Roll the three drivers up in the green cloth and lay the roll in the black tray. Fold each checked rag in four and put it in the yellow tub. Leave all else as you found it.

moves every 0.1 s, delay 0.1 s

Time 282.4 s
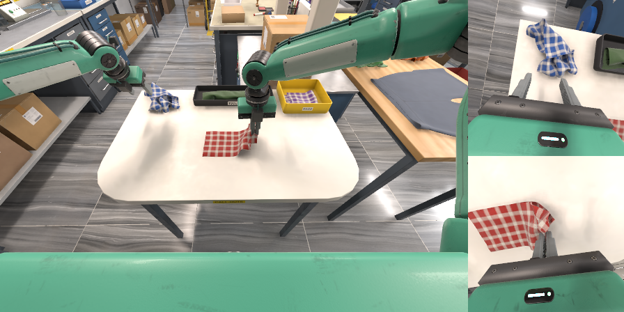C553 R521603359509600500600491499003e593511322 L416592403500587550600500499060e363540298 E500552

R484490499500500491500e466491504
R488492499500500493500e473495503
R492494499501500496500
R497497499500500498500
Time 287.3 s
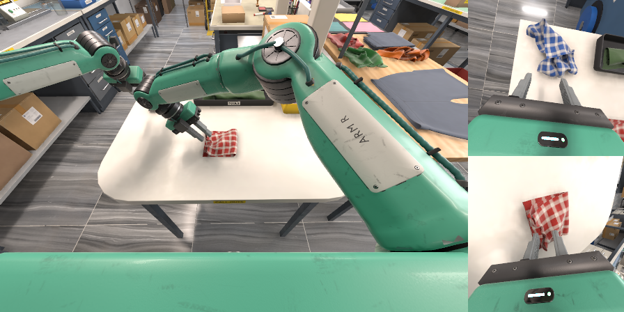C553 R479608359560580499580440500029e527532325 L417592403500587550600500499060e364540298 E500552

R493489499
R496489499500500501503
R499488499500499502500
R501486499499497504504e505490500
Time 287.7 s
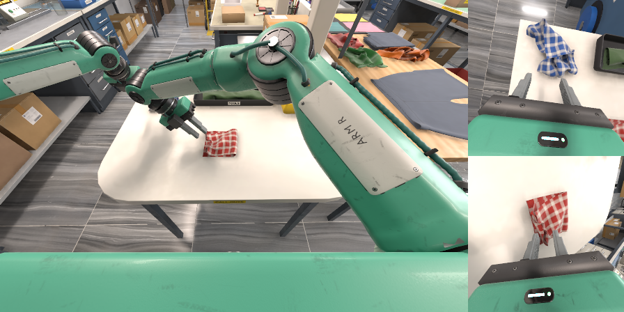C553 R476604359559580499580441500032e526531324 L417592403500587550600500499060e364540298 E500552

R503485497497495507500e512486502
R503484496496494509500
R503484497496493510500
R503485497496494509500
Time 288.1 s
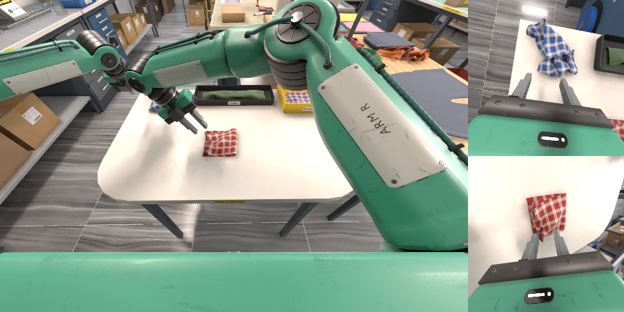C553 R477597358550587500586451510033e534523325 L417592403500587550600500499060e364539298 E500552

R503489497497495507500
R502492498498496505503
R501496499499498503500
R501498499
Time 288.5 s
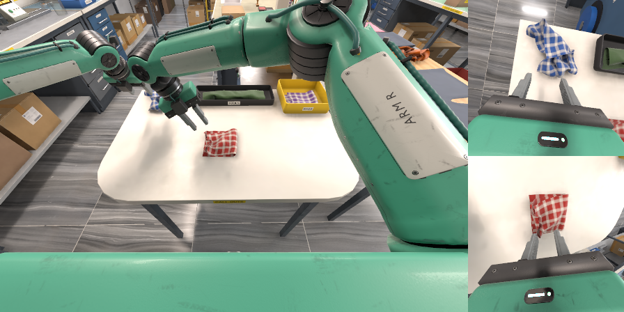C553 R477594358542591500589458517036e539521326 L417592403500587550600500499060e364539298 E500552

hold
hold
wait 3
R504501498500501502497
R508504498500502505494
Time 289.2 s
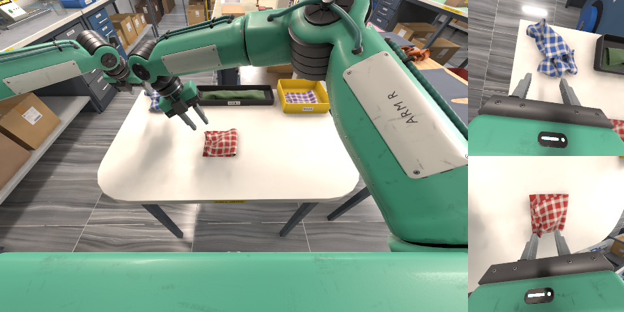C553 R478594358542591499590459516032e541521326 L417592403500587550600500499060e364539298 E500552

R513509498501503508500
R517513498501505511497
R519516498501506513500
R520517498502506515497e544504507
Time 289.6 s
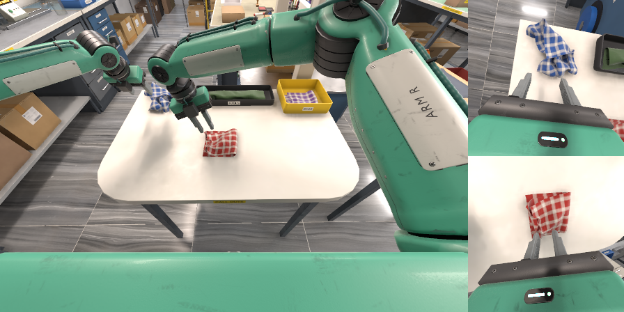C553 R484600357528596499596473510027e555522330 L417592403500587550600500499060e364539298 E500552

R519518498502506515500
R518517498501506514497
R514516498501505511500
R510515498501504509500
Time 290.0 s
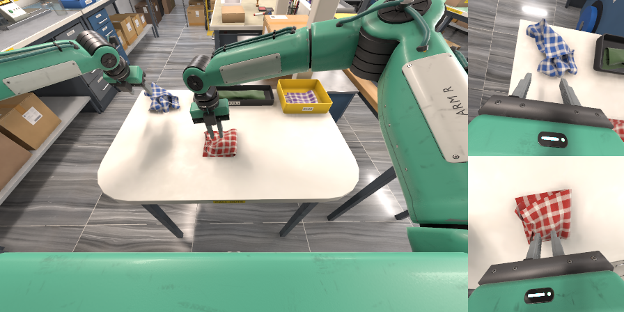C553 R491608357508600500600492501021e572525331 L417592403500587550600500499060e364540298 E500552

R505514498500502507500
R502512499500501505500
R501511499500500504500
R501511499500500503500
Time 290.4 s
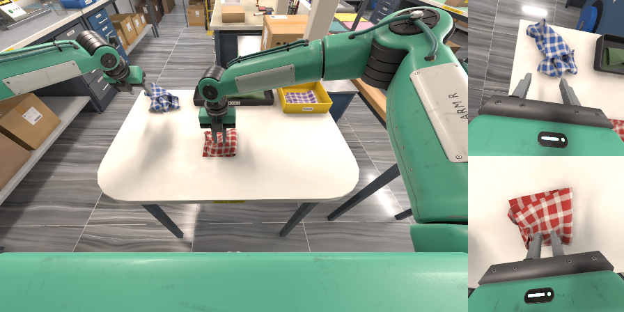C553 R492614357500600500600500499021e578529332 L417592403500587550600500499060e364540298 E500552

R501510499500500502500e501505501
R500508499
R500506499
R501506499
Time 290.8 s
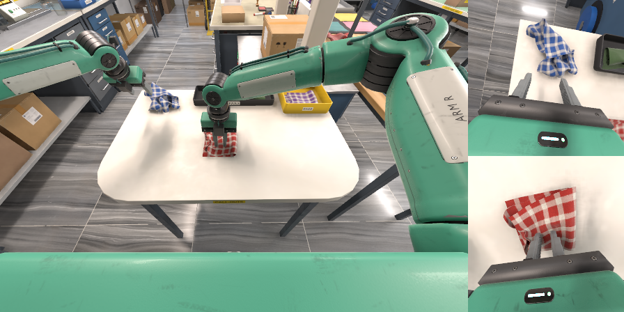C553 R492618357498600500600502499021e578531332 L417592403500587550600500499060e364540298 E500552

R501504499
R501502499500500501506
R500501499
R499501499500500500506
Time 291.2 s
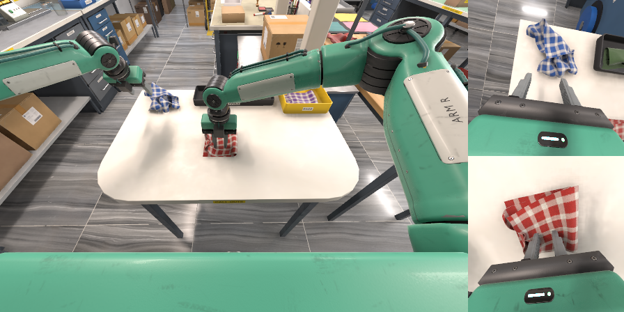C553 R492619357497600500600503499026e578532332 L417592403500587550600500499060e364540298 E500552

R497501499
R497501499500500500507
R497501499
R497501499500500500507
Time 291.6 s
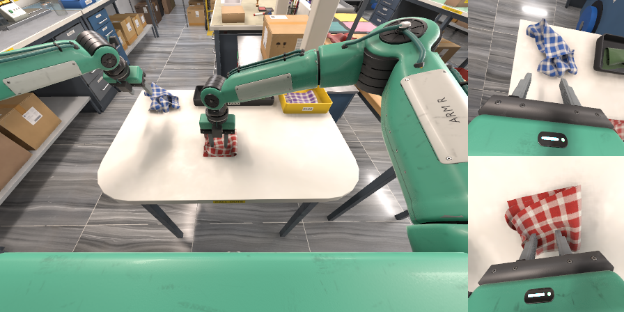C553 R490619357498600500600502499039e576532333 L417592403500587550600500499060e364540298 E500552

R497501499
R497501499500500501506
R497501499
R496502499500500500507
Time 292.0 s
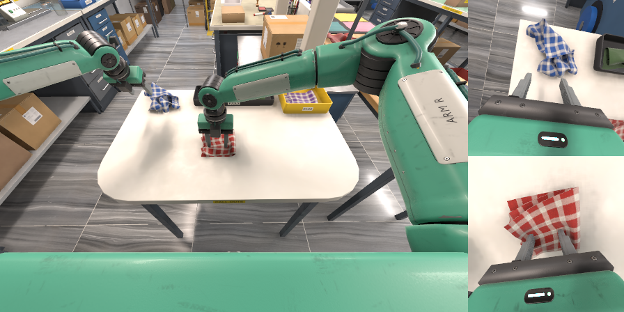C553 R489619357498600500600502499050e575532333 L417592403500587550600500499060e364540298 E500552

R496502499500500500500
R497502498500500500507
R497502498
R497502499500500501507
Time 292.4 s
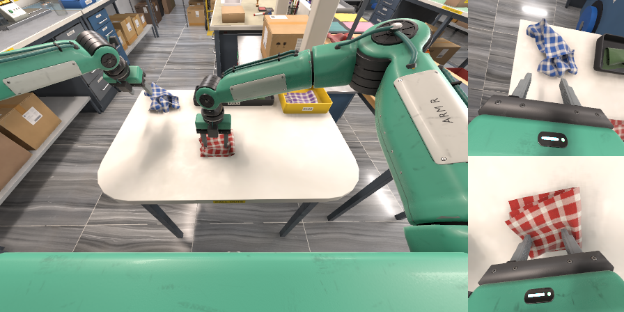C553 R487619357498600500600502499063e573532333 L417592403500587550600500499060e364540298 E500552

R497502499
R498502499
R498502499
R499501499
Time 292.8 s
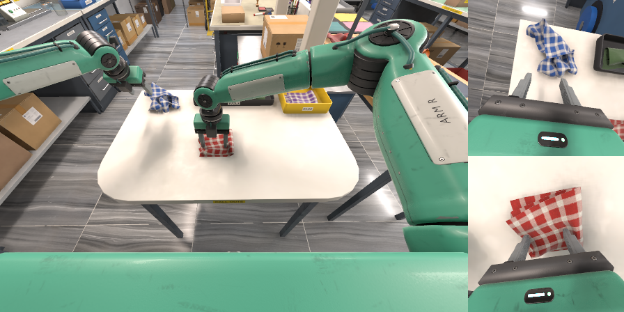C553 R486619357498600500600502499070e572533333 L417592403500587550600500499060e364540298 E500552

R500498499
R501493499
R501486499
R502481499
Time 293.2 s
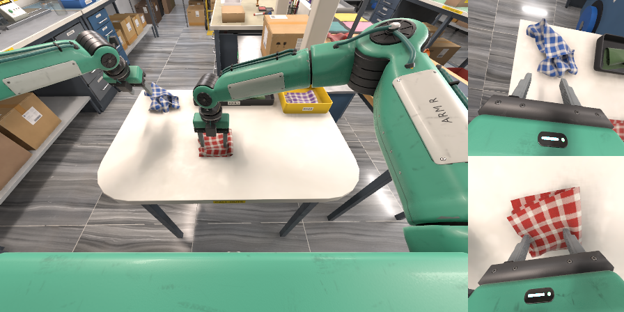C553 R486616357497600500600503499070e573531333 L417592403500587550600500499060e364539298 E500552

R502482499e502489497
R503486499500500501494e502492498
R505491499
R510495500500500501488
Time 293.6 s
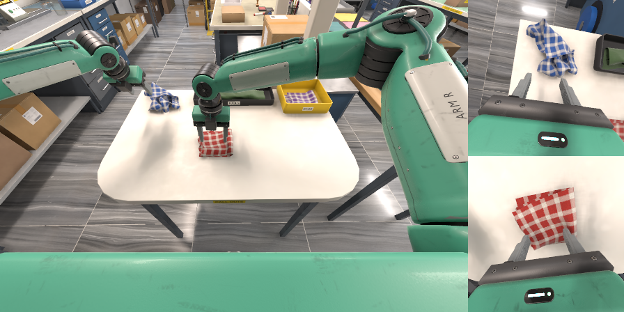C553 R487610357496600500600504499070e575528332 L417592403500587550600500499060e364539298 E500552

R516497500500500501500
R520497500500500501482
R523498500500500501500
R525498500500500501494
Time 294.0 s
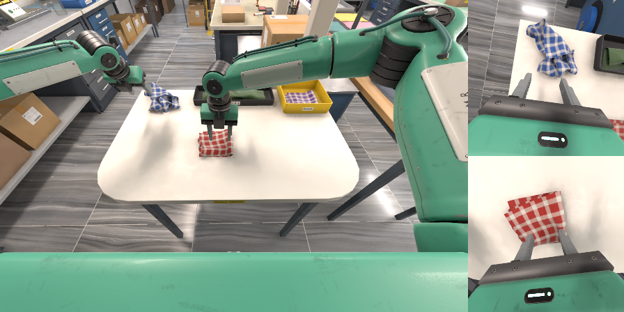C553 R494609357495600500600505499052e583527330 L417592403500587550600500499060e364540298 E500552

R524498500500500501500
R521498500500500501494e518500496
R516499500500500501500e514499496
R511499500
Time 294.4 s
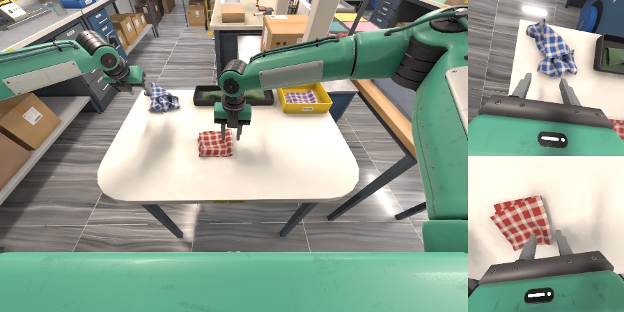C553 R503609358493600500600507499040e592527328 L417592403500587550600500499060e364540298 E500552

R506499499
hold
hold
hold
R499502500
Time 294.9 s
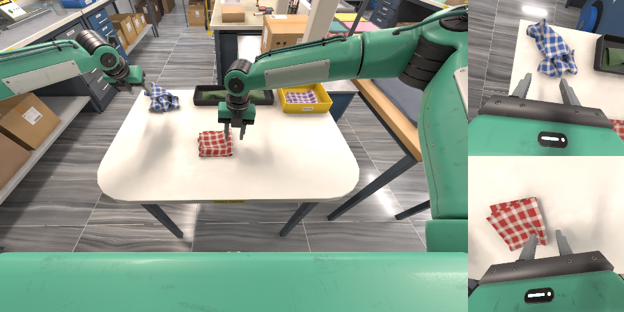C553 R504609358493600500600507499040e593527328 L417592403500587550600500499060e364539298 E500552

R497506500500500501497
R495510500
R494513501500500501500
R495513501
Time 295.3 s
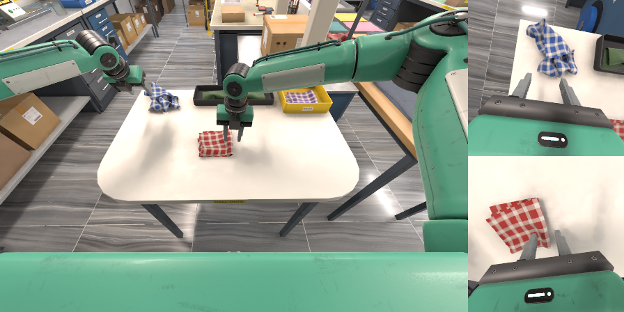C553 R502613358492600500600508499037e591529329 L417592403500587550600500499060e364539298 E500552

R496511501500500501500
R498509500
R500508499
R501506499
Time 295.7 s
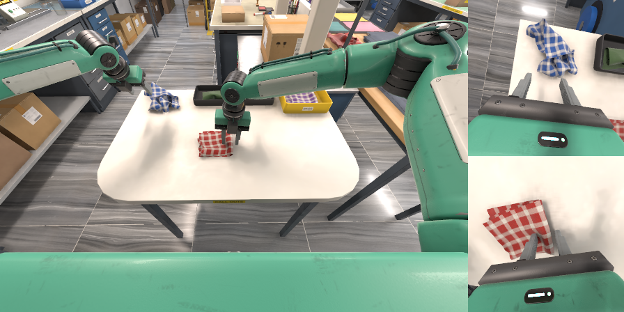C553 R501617359492600499600508499037e590533330 L417592403500587550600500499060e364539298 E500552

R501505499
R501504499
R501503499501500500496
R500502499
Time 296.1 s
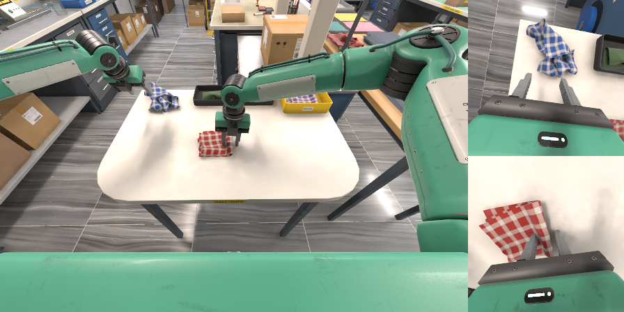C553 R501619359492600500600508499034e590533331 L417591403500587550600500499060e364539298 E500552

R499502499500500501496
R498502499
R498502499500500500496
R497502499
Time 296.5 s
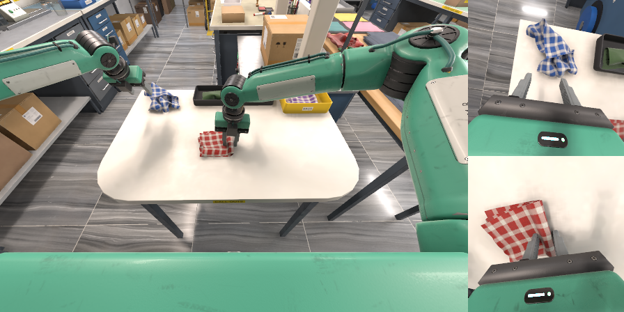C553 R500619359492600500600508499026e589533331 L416592403500587550600500499060e363540298 E500552

R497502499500500501495
R498501498e497501501
R499502498499500500496e496500501
R499502499
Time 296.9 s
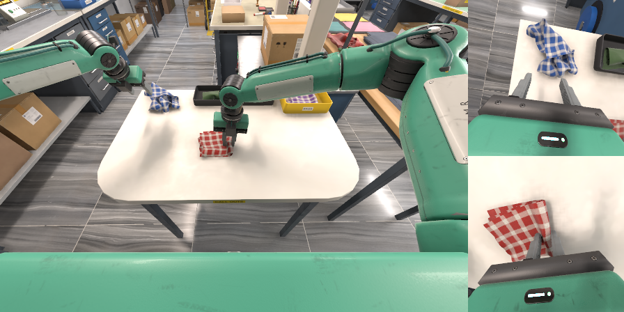C553 R499619359491600500600509499017e588533331 L417592403500587550600500499060e364540298 E500552

R499502499500500500496
R498502499
R498502499500500500493
R496502499500500500493
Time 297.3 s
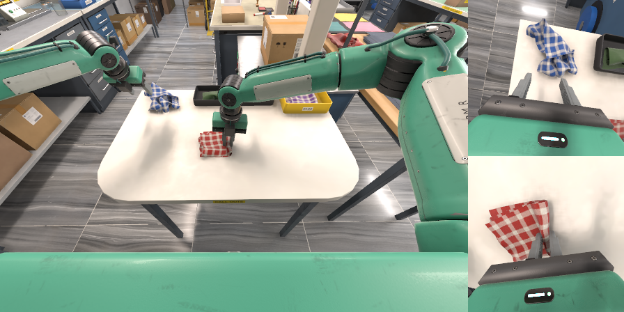C553 R498619359491600500600509499012e587533331 L417592403500587550600500499060e364540298 E500552

R495502499500500500494
R496502498500500500494
hold
hold
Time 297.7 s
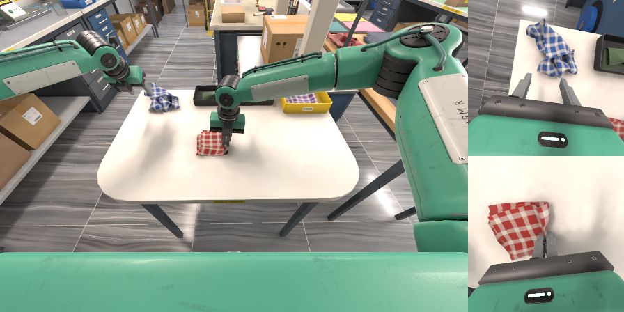C553 R497619359491600500600509499004e586533331 L417592403500587550600500499060e364540298 E500552

R501502499
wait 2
R500499499
R499494499
R497487499
R497481499
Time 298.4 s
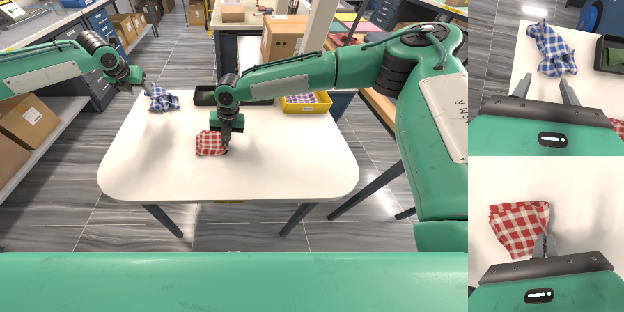C553 R496617359491600500600509499004e586532331 L417592403500587550600500499060e364539298 E500552

R496476500
R496473500e496488498
R497473500e497486497
R499474500
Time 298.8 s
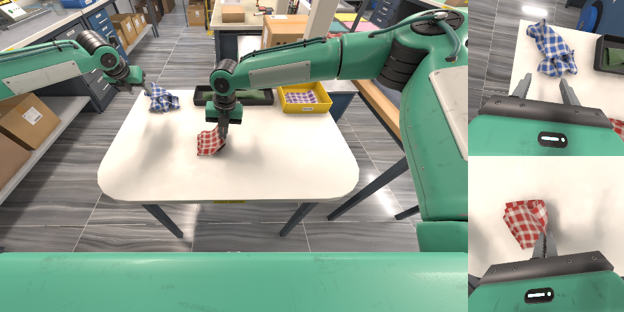C553 R494606359491600500600509499004e585527330 L417592403500587550600500499060e364540298 E500552

R501474501
R504473503
R507472505
R510471507
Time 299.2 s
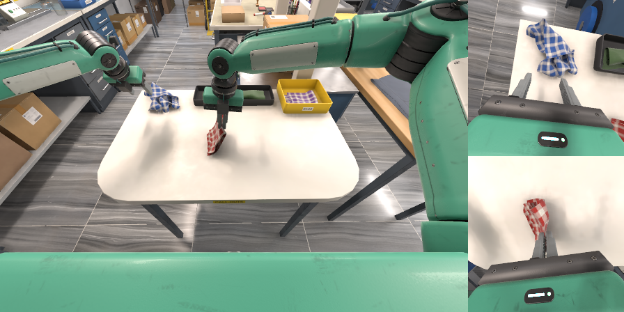C553 R495595361491600500600509499004e587522328 L417592403500587550600500499060e364540298 E500552

R512471508501500500500e506489495
R513472510e506488494
R514477511
R516481513501500500500
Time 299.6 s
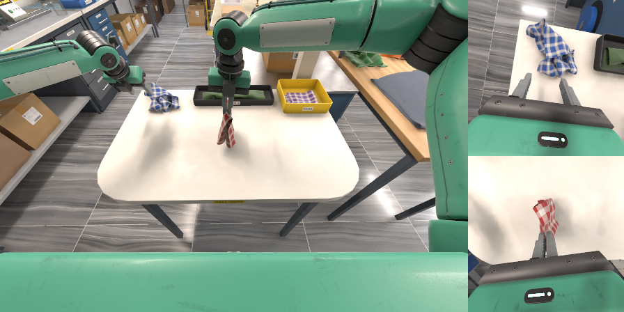C553 R500584365491600501600509499004e590517326 L417592403500587550600500499060e364539298 E500552

R519486515
R523489518
R529490523501500501500
R533490527e515503497
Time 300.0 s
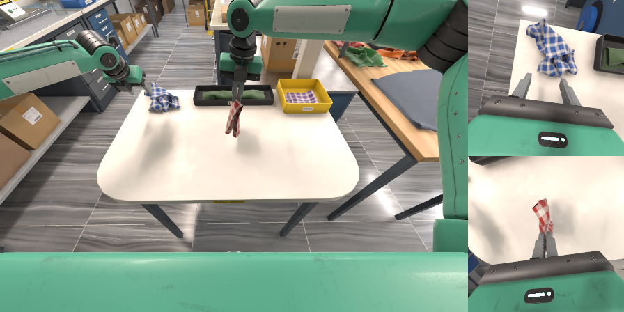C553 R512578375490600502600510499004e596518324 L417592403500587550600500499060e364539298 E500552

R538491531e514504497
R541492533501500500500e512506498
R542494534501500501500e512510499
R542494535502500501500e509509500
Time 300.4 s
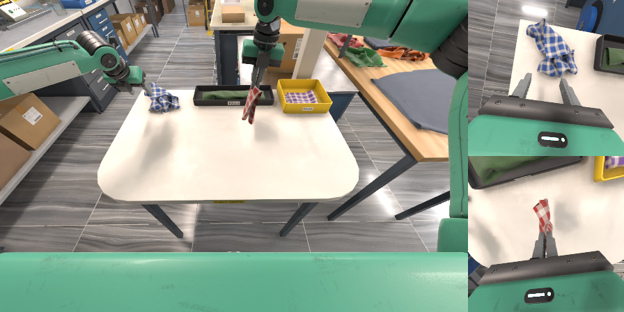C553 R526576388490599503599510499004e602520323 L417592403500587550600500499060e364540298 E500552

R542495534e506509501
R540496532e502508502
R537497530501501501500e500508503
R532498527502501501500e498508503
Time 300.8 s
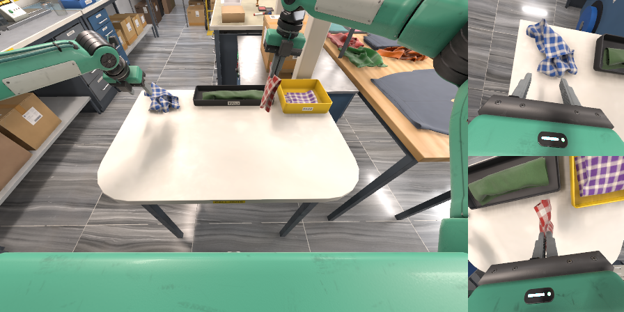C553 R543574402488599504599512499004e604523323 L416592403500587550600500499060e363540298 E500552

R528499523502500501500e496507504 L501499499
R526500521502500501500
R526501521502500501500
R526503521502500501500
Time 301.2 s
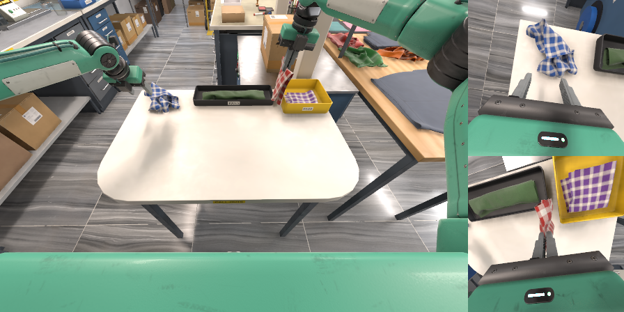C553 R555574412487599506599513499004e604526324 L417592403500587550600500499060e363540298 E500552

R525505521503501501500
R523505520503501501500
R522504518502500502500
R520504516502500502500
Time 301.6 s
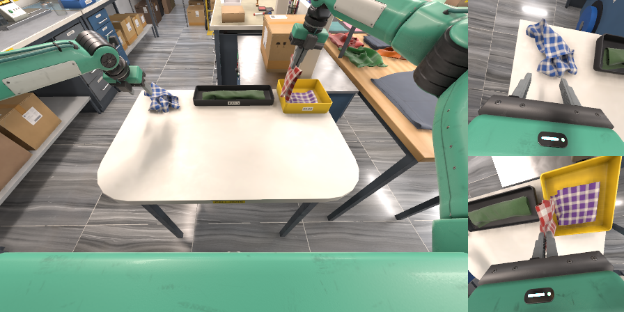C553 R565577421485598509599516499004e601530326 L417592403500587550600500499060e363539298 E500552

R517504514502501501500
R514504511502501500500
R510502507502500500500
R506501504
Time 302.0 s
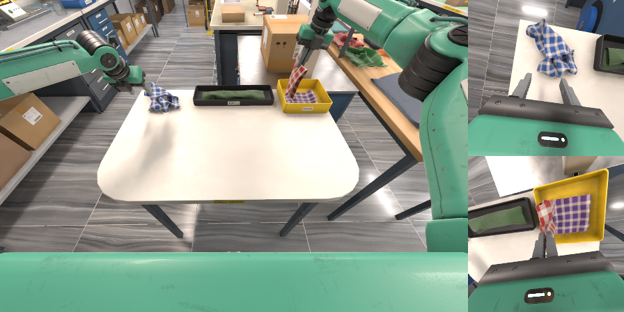C553 R571579426484598512599517499004e599533328 L417592403500587550600500499060e363539297 E500552

R503500501
hold
hold
hold
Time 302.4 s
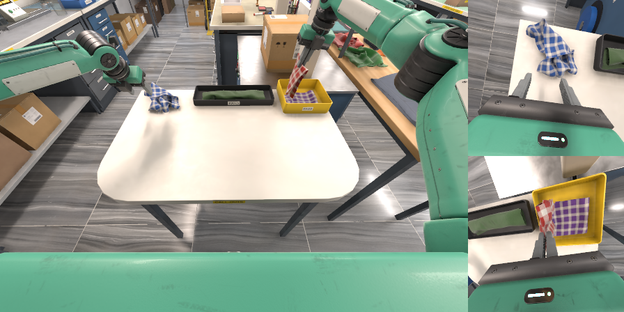C553 R571579427484598512599517499004e598533328 L417592403500587550600500499060e363539298 E500552

hold
R501499498
R501499497500500501500
hold
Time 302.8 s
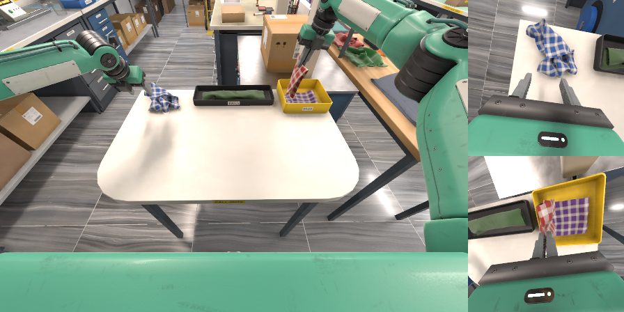C553 R572579427483598512599517499004e598533328 L417592403500587550600500499060e363539297 E500552

hold
hold
hold
hold
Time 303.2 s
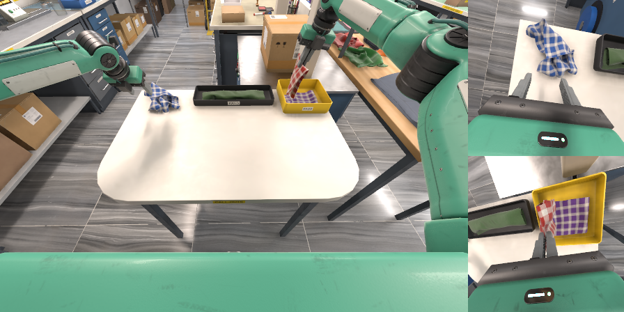C553 R572579426483598512598517499004e599533328 L417592403500587550600500499060e363539298 E500552

hold
hold
hold
hold
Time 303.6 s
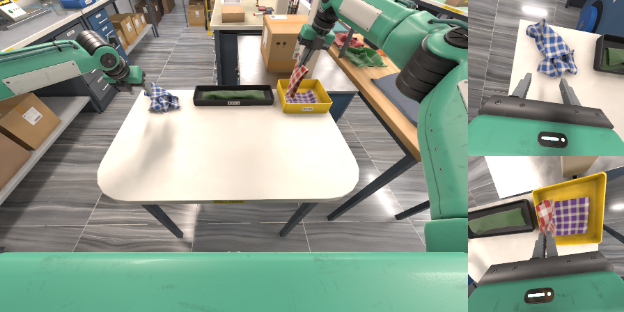C553 R572579426483598512598517499004e599533328 L417592403500587550600500499060e363539298 E500552

hold
hold
hold
hold
